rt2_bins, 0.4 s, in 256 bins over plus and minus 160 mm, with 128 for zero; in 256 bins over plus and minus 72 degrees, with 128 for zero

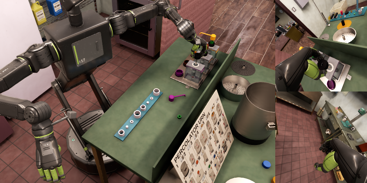R 541 -396 264, 1 0 -100, 93 -37 1, 50, tips 15 14 124, 21 79 125, 4 80 125, -12 80 122, -27 82 109. L 377 534 206, 0 1 -100, -28 -96 -1, 34, tips 15 -21 124, 23 -71 125, 6 -70 125, -10 -43 56, -22 -42 51. Base. Camera 1016 -423 1066, -54 43 -73, 63 78 -1

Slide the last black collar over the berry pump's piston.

0 128 128 128 128 128 128 121 128 128 128 128 128 128 128 128 128 128 128 128 128 128 128 128 128 124 128 128 125 206 128 128 128 128 128 128 128 128 128 128 128 128 128 128 128 128 128 128
